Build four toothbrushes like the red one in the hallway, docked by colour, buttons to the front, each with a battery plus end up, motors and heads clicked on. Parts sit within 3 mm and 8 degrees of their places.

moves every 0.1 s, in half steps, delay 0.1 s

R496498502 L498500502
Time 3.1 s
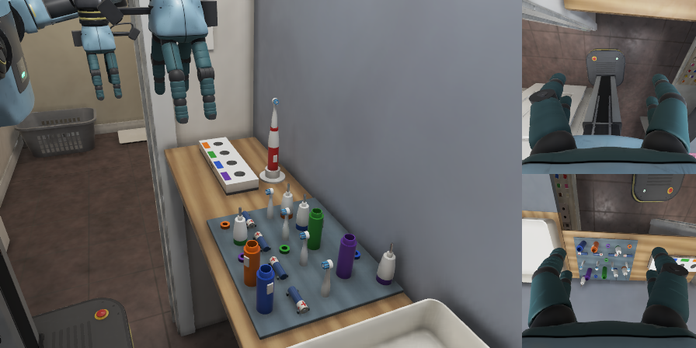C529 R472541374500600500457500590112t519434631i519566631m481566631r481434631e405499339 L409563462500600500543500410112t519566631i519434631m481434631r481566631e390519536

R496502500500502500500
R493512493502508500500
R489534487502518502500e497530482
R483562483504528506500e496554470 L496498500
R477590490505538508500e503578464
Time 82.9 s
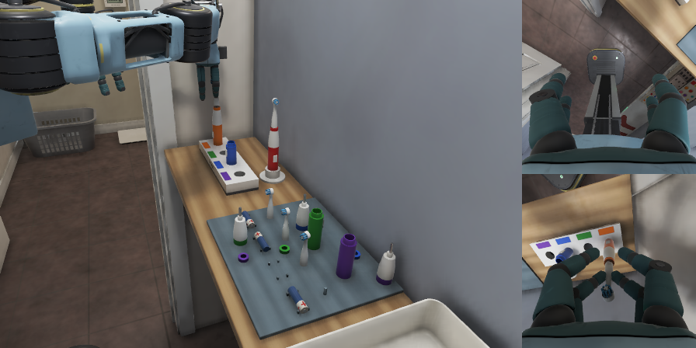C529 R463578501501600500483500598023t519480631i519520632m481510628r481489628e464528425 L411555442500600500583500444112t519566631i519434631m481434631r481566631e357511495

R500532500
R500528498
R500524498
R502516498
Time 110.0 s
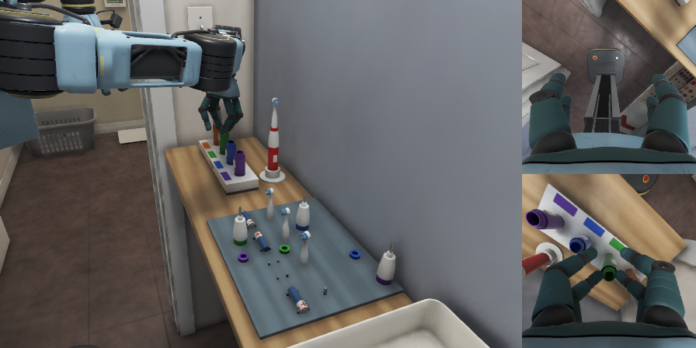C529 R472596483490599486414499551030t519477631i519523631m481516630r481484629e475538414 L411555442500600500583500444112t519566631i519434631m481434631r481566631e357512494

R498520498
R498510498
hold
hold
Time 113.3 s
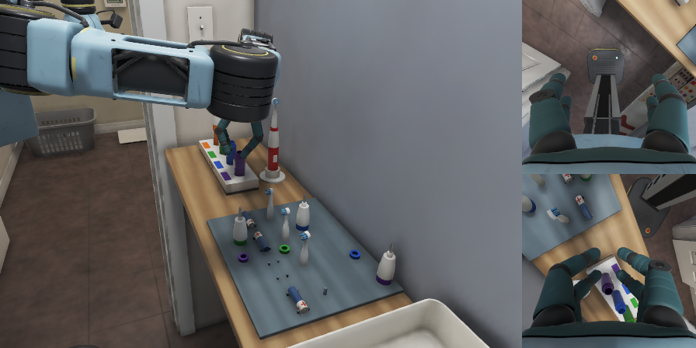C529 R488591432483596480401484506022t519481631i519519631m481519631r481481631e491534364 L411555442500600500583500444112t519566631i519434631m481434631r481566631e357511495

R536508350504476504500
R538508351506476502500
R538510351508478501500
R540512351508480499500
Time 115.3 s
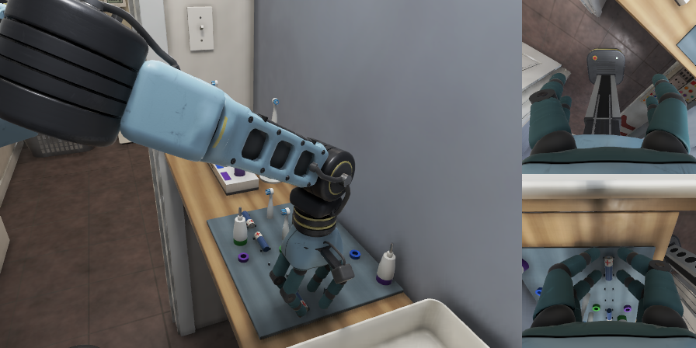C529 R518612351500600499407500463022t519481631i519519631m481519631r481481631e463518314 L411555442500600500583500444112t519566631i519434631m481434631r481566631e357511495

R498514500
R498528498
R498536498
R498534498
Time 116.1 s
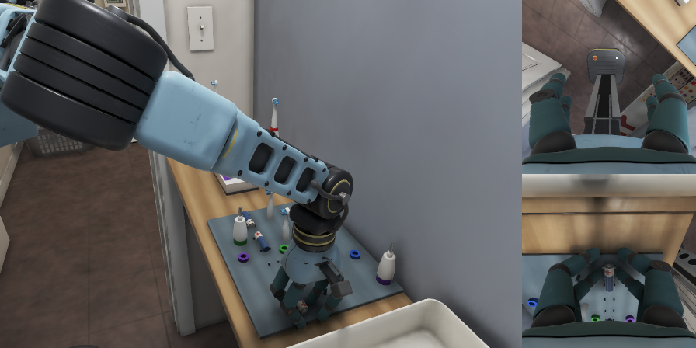C529 R518618350500600498407500463022t519481631i519519631m481519631r481481631e466519316 L411555442500600500583500444112t519566631i519434631m481434631r481566631e357511495

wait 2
Rt500505500i500494500m500496500r500505500
R498500500
Rt500505500i500494500m500496500r500505500
Rt500505500i500494500m500496500r500505500
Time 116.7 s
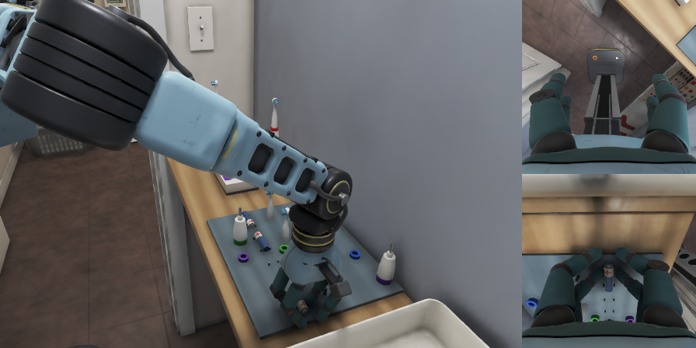C529 R518618350501600498407500463013t519485631i519515631m481516631r481485631e466519316 L411555442500600500583500444112t519566631i519434631m481434631r481566631e357511495

Rt500505500i500494500m500496500r500505500
Rt500505500i500494500m500496500r500505500
Rt500505500i500494500m500501500r500500499
Rt500505500i500495500m500501500
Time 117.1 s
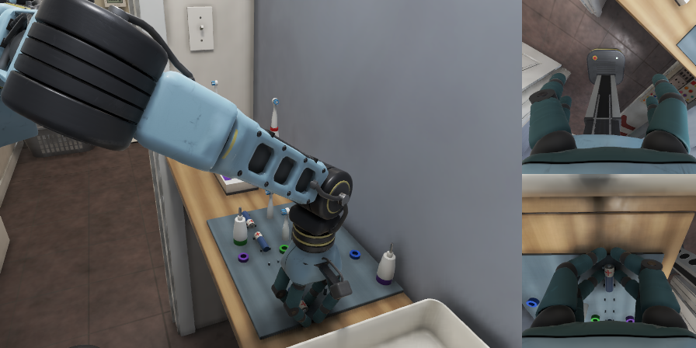C529 R518618351501600499407500463001t519491631i519508631m481514632r481487632e466519316 L411555442500600500583500444112t519566631i519434631m481434631r481566631e357511495

Rt500501499i500497498m500496498r500505498
Rt500503497i500494496m500491497r500509497
Rt500502498i500496497m500493498r500507498
Rt500502499
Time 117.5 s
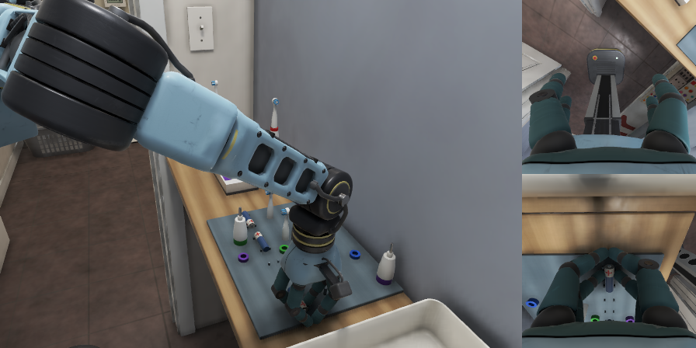C529 R518619350500600499407500463000t519493630i519506630m481514631r481488631e466519316 L411555442500600500583500444112t519566631i519434631m481434631r481566631e357511495

hold
hold
R498496500
R498492500
R498486500
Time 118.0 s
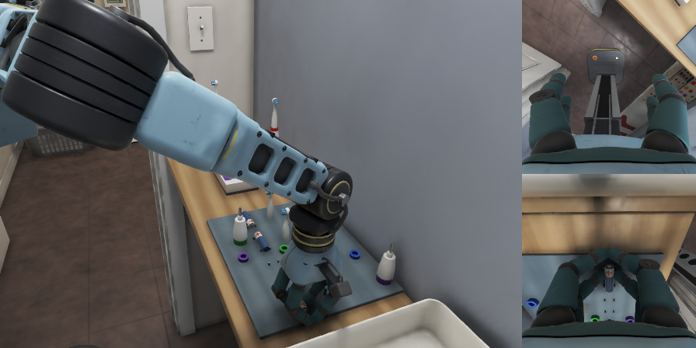C529 R518618351500600499407500463000t519493630i519506630m481514631r481488631e466519316 L411555442500600500583500444112t519566631i519434631m481434631r481566631e357511495

R496478500498500498500
R496458506494500498500
R497436514488498495500
R497414538483486491500
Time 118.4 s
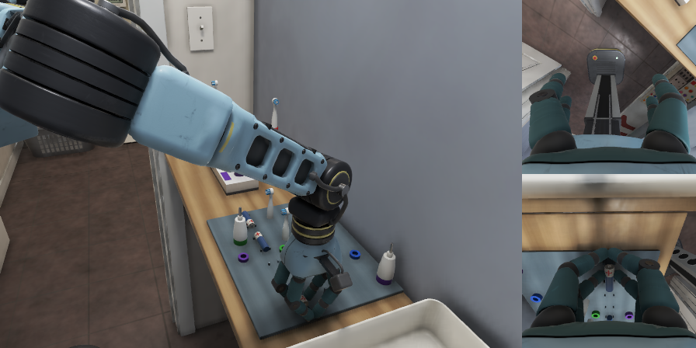C529 R518613351502600496407500463000t519493630i519506630m481514631r481488631e464518315 L411555442500600500583500444112t519566631i519434631m481434631r481566631e357511495

R495402564481472488500e500490502
R492406594481460484500e513502509
R491416614486454481500
R488430627490452475500
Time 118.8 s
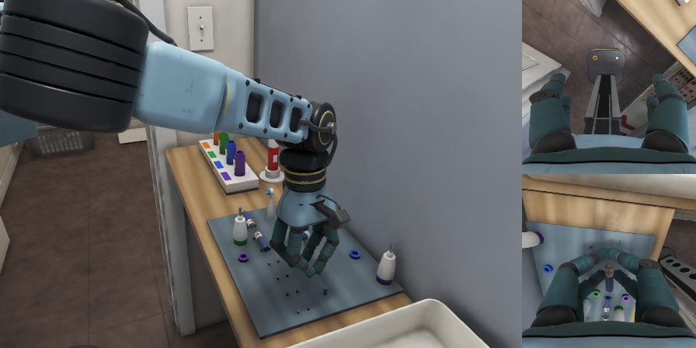C529 R518599363511599487415503447000t519493630i519506630m481514631r481488631e465517316 L411555442500600500583500444112t519566631i519434631m481434631r481566631e357511495

R485444635492452471500
R481456641495454465500
R478464643497454464500
R474470644497456460500
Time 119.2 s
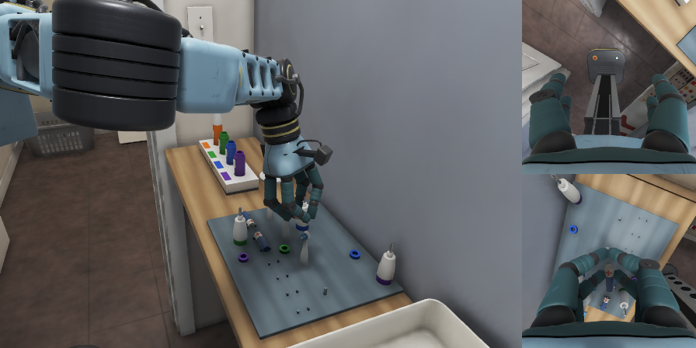C529 R516591385531594489433513427000t519493630i519506630m481514631r481488631e472519322 L411555442500600500583500444112t519566631i519434631m481434631r481566631e357511495

R472476646499458458500
R470482646500460454500
R468484646500462452500
R464488646500462448500
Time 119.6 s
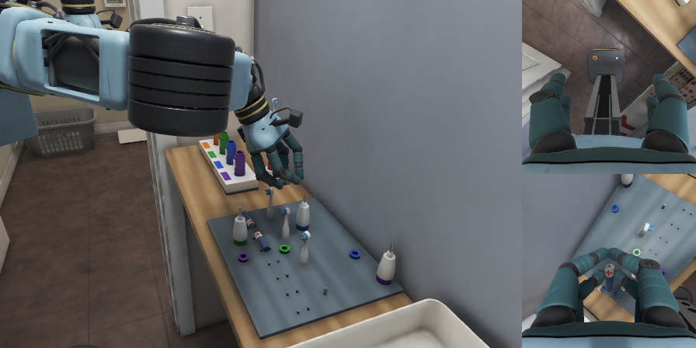C529 R512587408554584497456525414000t519493630i519506630m481514631r481488631e482526335 L411555442500600500583500444112t519566631i519434631m481434631r481566631e357511495

R462490643498464446500
R458492643499464444500
R454494641499462444500e527568635
R450496640499462442500e515562636
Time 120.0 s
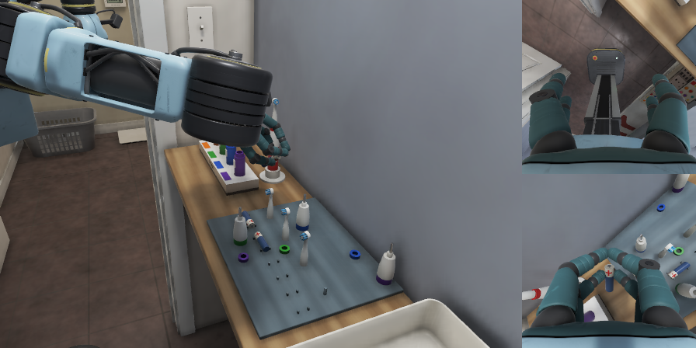C529 R507586431576565509483533407000t519493630i519506630m481514631r481488631e489537355 L411555442500600500583500444112t519566631i519434631m481434631r481566631e357511495

R449496638497460442500
R445496638495458439500
R441498636495456439500
R435498631495454439500
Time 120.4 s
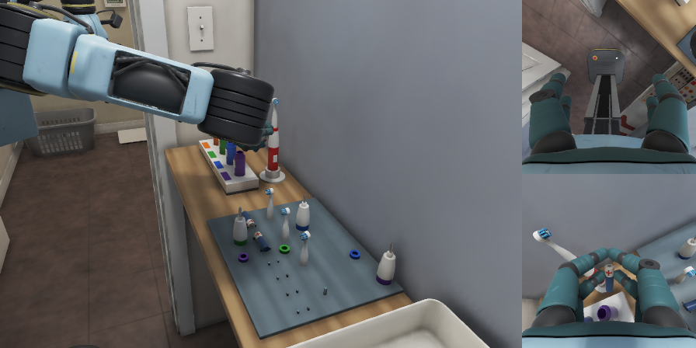C529 R499585453588539526514532406000t519493630i519506630m481514631r481488631e489546375 L411555442500600500583500444112t519566631i519434631m481434631r481566631e357511495

R430498627493452439500
R422496622491450439500
R416496616489450441500
R411494603486458449500
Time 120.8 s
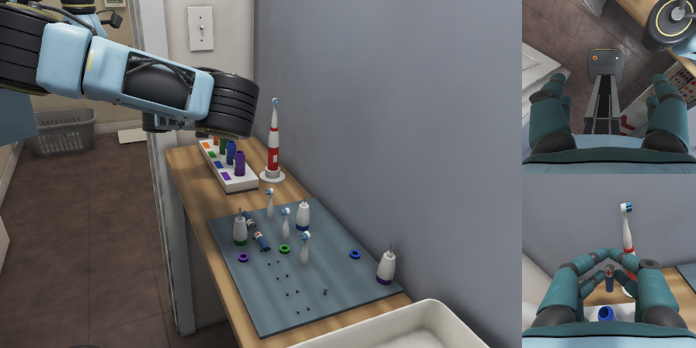C529 R487584474587511548546519413000t519493630i519506630m481514631r481488631e484550391 L411555442500600500583500444112t519566631i519434631m481434631r481566631e357511495

R413494585483470459500
R425502560482482472500
R441512537483490483500
R464512517
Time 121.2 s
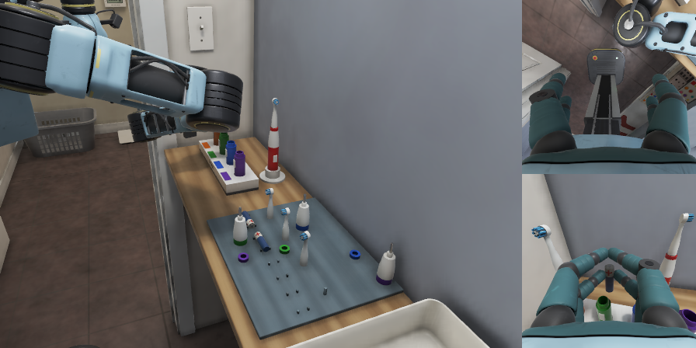C529 R474584485581500559559503419000t519493630i519506630m481514631r481488631e478552402 L411555442500600500583500444112t519566631i519434631m481434631r481566631e357511495

hold
R494504500498498500500
hold
hold
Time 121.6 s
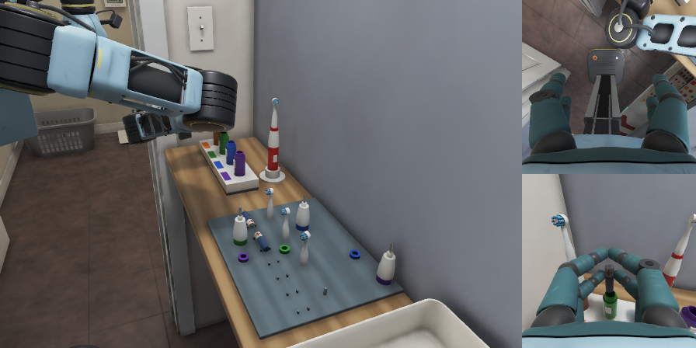C529 R472585486580500560560500420000t519493630i519506630m481514631r481488631e477553404 L411555442500600500583500444112t519566631i519434631m481434631r481566631e357511495

hold
R498504498500500498500
R498510496502500496500
R498514496
R498516498
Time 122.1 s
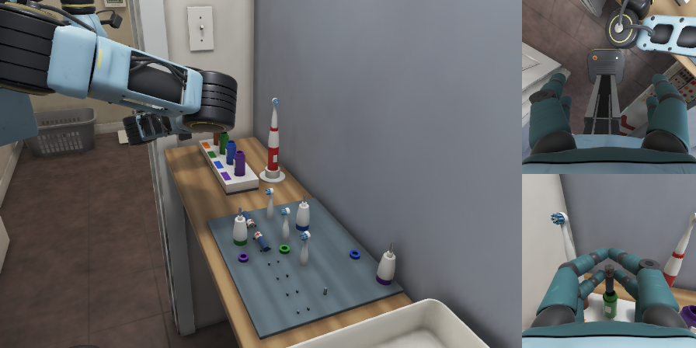C529 R472586486580499560560500420000t519493630i519506630m481514631r481488631e476553404 L411555442500600500583500444112t519566631i519434631m481434631r481566631e357511495

R498514498
R498510498
R498506498
hold
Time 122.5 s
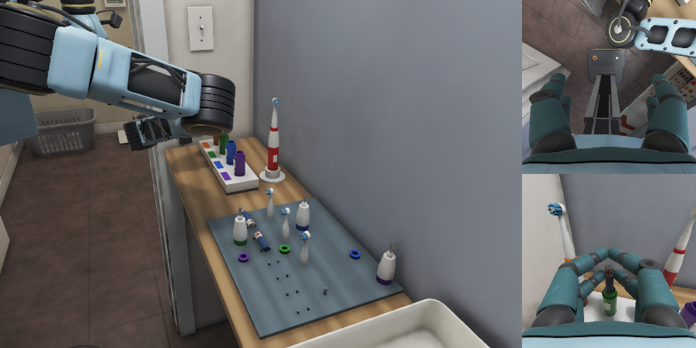C529 R472588486580498560560500420000t519493630i519506630m481514631r481488631e476554404 L411555442500600500583500444112t519566631i519434631m481434631r481566631e357511495

hold
hold
R498510500
R498520500
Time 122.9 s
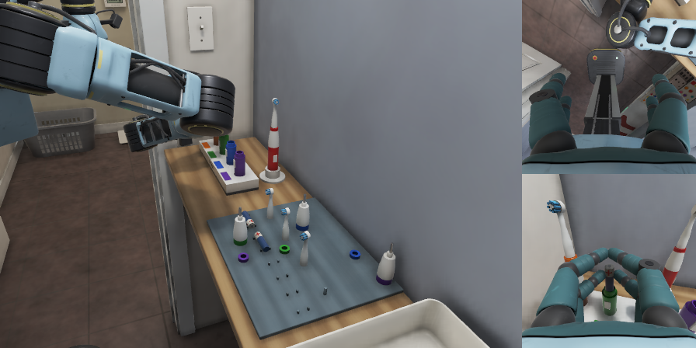C529 R472589486580498560560500420000t519493630i519506630m481514631r481488631e475555404 L411555442500600500583500444112t519566631i519434631m481434631r481566631e357511495

R498526498
R498526498
hold
hold
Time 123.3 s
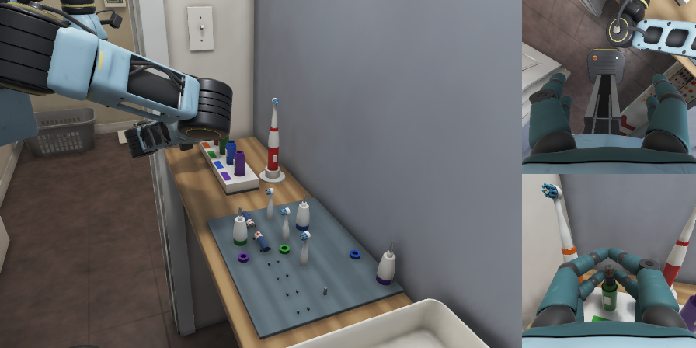C529 R472593486580498560560500420000t519493630i519506630m481514631r481488631e474557404 L411555442500600500583500444112t519566631i519434631m481434631r481566631e357511495

hold
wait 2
Rm500501500r500499500
hold
R498500498m500501500r500499500
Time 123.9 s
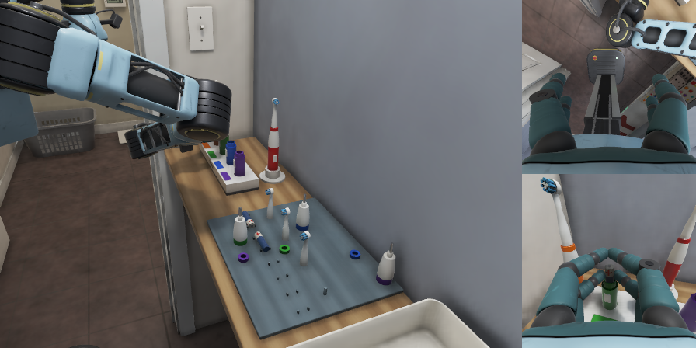C529 R472593486580498560560500420000t519493630i519506630m481515631r481487631e474557404 L411555442500600500583500444112t519566631i519434631m481434631r481566631e357511495

Rm500501500r500499500
Rm500501500r500499500
hold
Rm500501500r500499500
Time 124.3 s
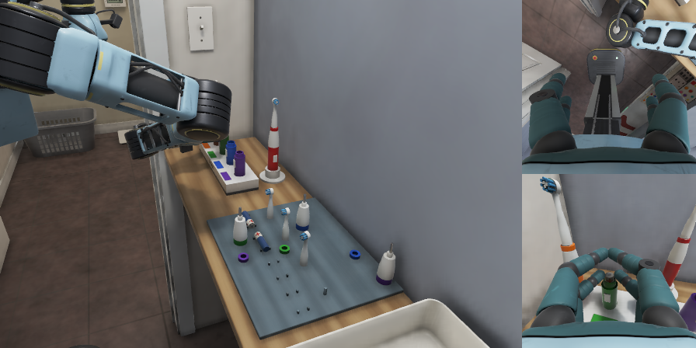C529 R472594486580498560560500420000t519493630i519506630m481516631r481486631e474557404 L411555442500600500583500444112t519566631i519434631m481434631r481566631e357511495

R498498500m500501500r500499500
Rr500499500
Rm500501500r500499500
Rm500501500r500499500
Rr500499500
Rm500501500r500499500
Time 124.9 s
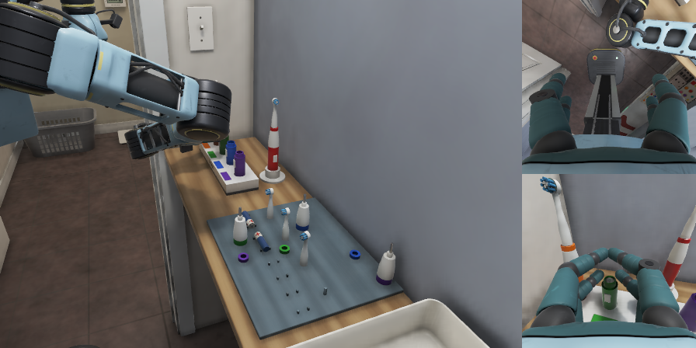C529 R472594486580498560560500420000t519493630i519506630m481518632r481484631e474557404 L411555442500600500583500444112t519566631i519434631m481434631r481566631e357511495

Rm500501500r500498500
R498496498t500490501i500511501m500500499r500499500
R507482491497500508500t500482501i500520501m500508500r500491500e517480493
R520468480495500516500m500508500
R544462451496500528500
R566466423499500538500
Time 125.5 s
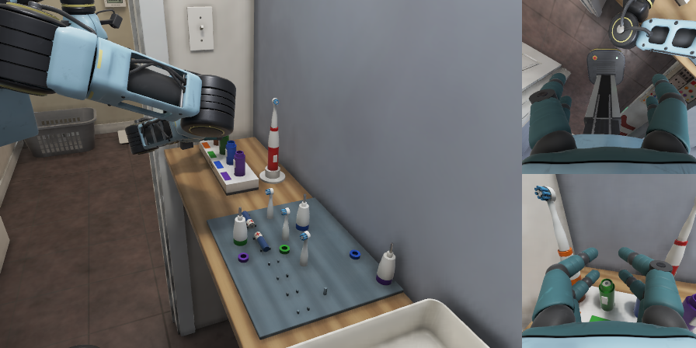C529 R475590483580505560560502420032t519476631i519524631m481524631r481476631e478553401 L411555442500600500583500444112t519566631i519434631m481434631r481566631e357511495

R579474396502508544500
R580482380506518549500
R571488369506532555500
R563494365505542559500
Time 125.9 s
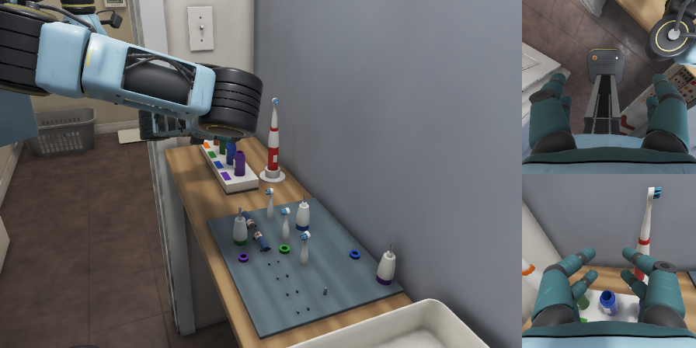C529 R488588466580526555552518416035t519475631i519526631m481526631r481475631e488546380 L412555442500600500583500444112t519566631i519434631m481434631r481566631e357511495

R551496362505548565500
R543500361502552568500
R533500364500554570500
R523502365500556572500
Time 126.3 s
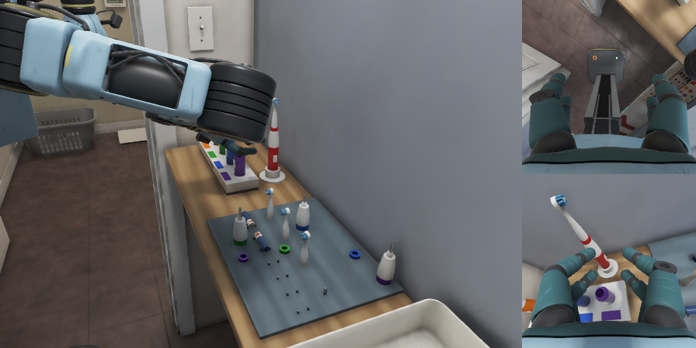C529 R496588444577554535519532407035t519475631i519526631m481526631r481475631e490539361 L411555442500600500583500444112t519566631i519434631m481434631r481566631e357511495

R514500371500558572500
R506500374498558572500
R500500380498560570500
R493500385498562568500
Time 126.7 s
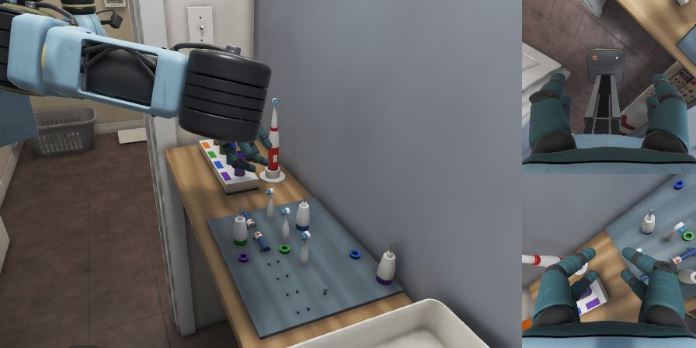C529 R498589423557581513478531408035t519475631i519526631m481526631r481475631e487530344 L411555442500600500583500444112t519566631i519434631m481434631r481566631e357511495

R489500389499566566500
R484498394499568562500
R480498400501572556500
R476500406504576552500
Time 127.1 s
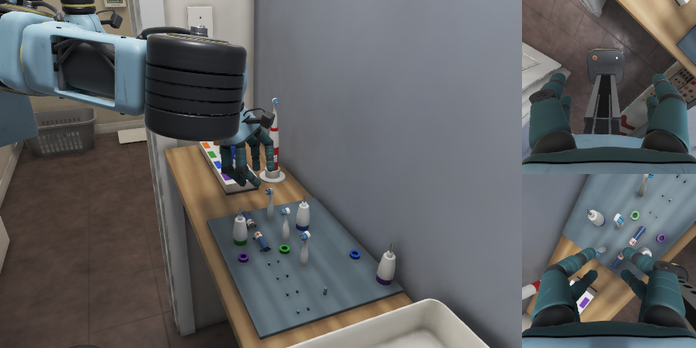C529 R496590406529596498439516423035t519475631i519526631m481526631r481475631e481525332 L411555442500600500583500444112t519566631i519434631m481434631r481566631e357511495

R473506416508580545500e455484442
R474512426511580539500e452488444
R478524446514568527500
R485532467512552519500
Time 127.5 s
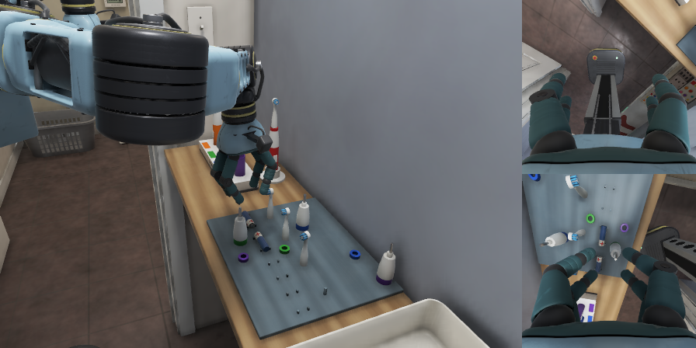C529 R492592394505600496411503455035t519475631i519526631m481526631r481475631e473522322 L411555442500600500583500444112t519566631i519434631m481434631r481566631e357511495

R491528483509532511500
hold
hold
hold
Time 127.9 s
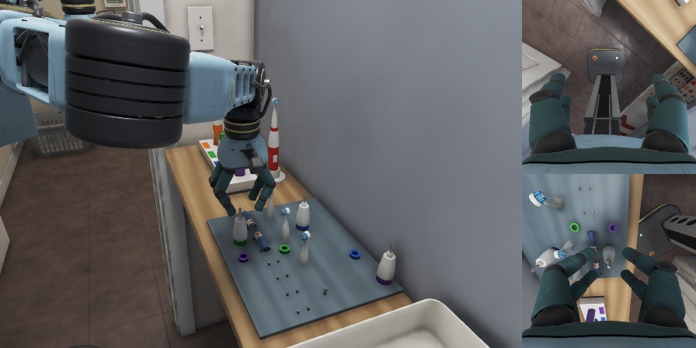C529 R491596392500600500405500468035t519475631i519526631m481526631r481475631e471522320 L411555442500600500583500444112t519566631i519434631m481434631r481566631e357511495

hold
R498518498
R498538496500500498500
R498556496
R498564496
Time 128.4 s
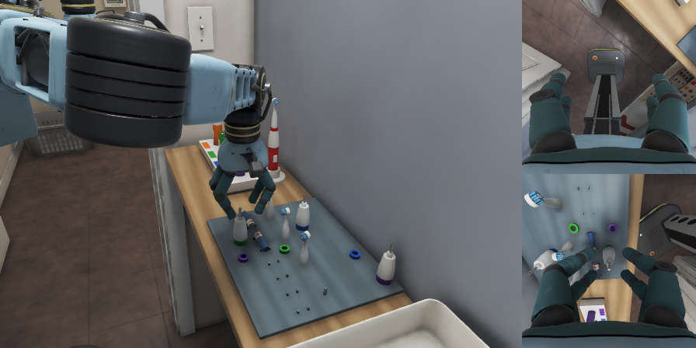C529 R491599392500600500405500468035t519475631i519526631m481526631r481475631e472522321 L411555442500600500583500444112t519566631i519434631m481434631r481566631e357511495

R498558498
R496546500
R496528500
hold
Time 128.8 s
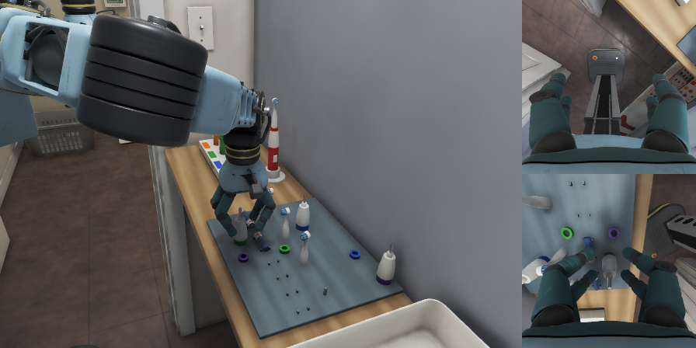C529 R492608391500600500405500468035t519475631i519526631m481526631r481475631e474523323 L411555442500600500583500444112t519566631i519434631m481434631r481566631e357511495

hold
hold
hold
Rm500488501r500510502
Rm500480494r500520494
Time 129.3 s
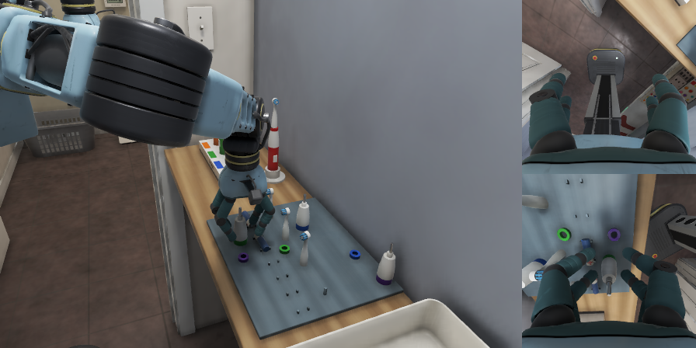C529 R492609391500600500405500468035t519475631i519526631m481525631r481475631e474523324 L411555442500600500583500444112t519566631i519434631m481434631r481566631e357511495

Rm500480494r500520494
Rm500480492r500520492
Rm500481492r500519492
hold
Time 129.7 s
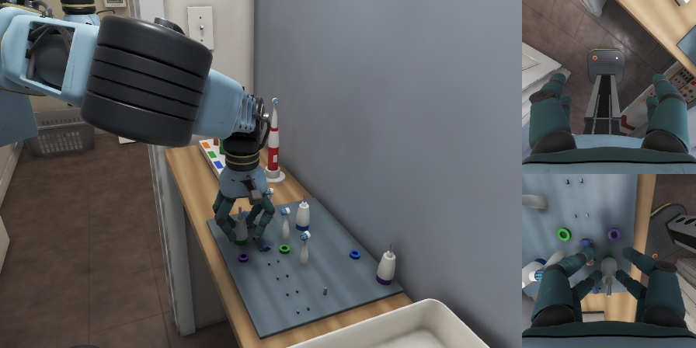C529 R492609391500600500405500468035t519475631i519526631m481516631r481483631e474523324 L411555442500600500583500444112t519566631i519434631m481434631r481566631e357511495

Rr500519492
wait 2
R493482511500506502500
R488466529500512504500
R479454564499520508500
R472450594499526510500
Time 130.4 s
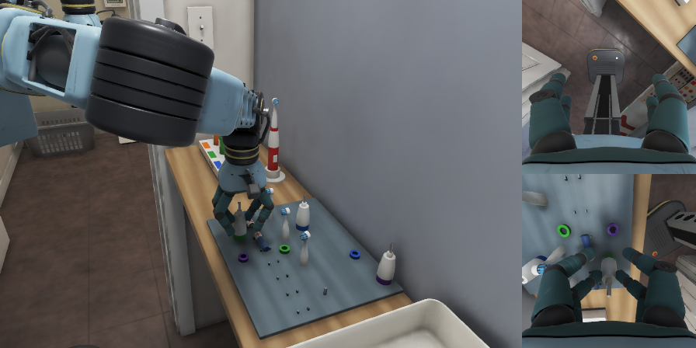C529 R490605395498600500404498473035t519475631i519526631m481516631r481483631e476523325 L411555442500600500583500444112t519566631i519434631m481434631r481566631e357511495

R466450620497530512500
R465450632497530512500
R465450636497528510500
R465452638497528508500
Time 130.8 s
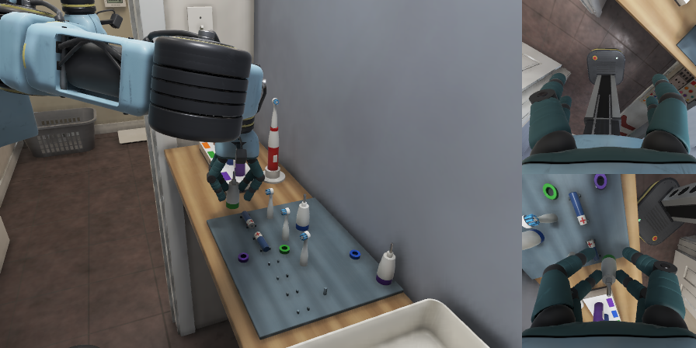C529 R485598415492600499401492489035t519475631i519526631m481516631r481483631e485528340 L412555442500600500583500444112t519566631i519434631m481434631r481566631e357511495

R465452638498528506500e544516628
R467452638498528506500
R469454638498528502500
R471454640498530500500
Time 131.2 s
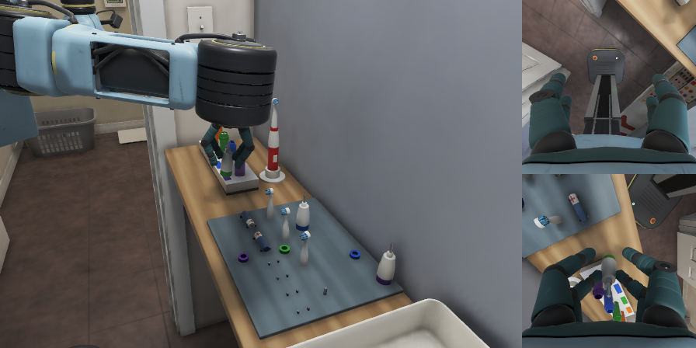C529 R480591437489599498401489505035t519475631i519526631m481516631r481483631e491531361 L411555442500600500583500444112t519566631i519434631m481434631r481566631e357511495

R471456640498532496500
R471458640498532494500
R471462640501534490500e479486639
R473466640501536488500
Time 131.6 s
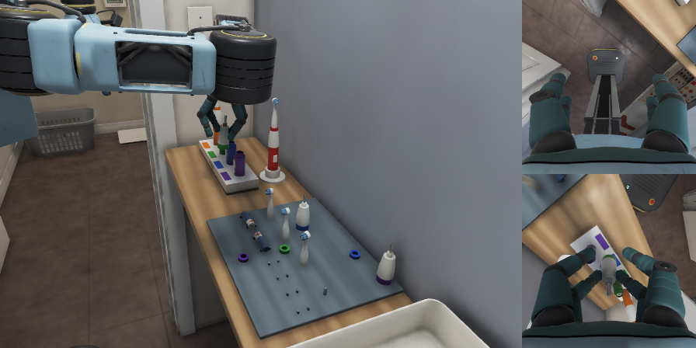C529 R476584459490600498403491522035t519475631i519526631m481516631r481483631e490530384 L411555442500600500583500444112t519566631i519434631m481434631r481566631e357511495

R475476636501538484500
R478490625501538484500
R482512595503532486500
R489530559503526490500
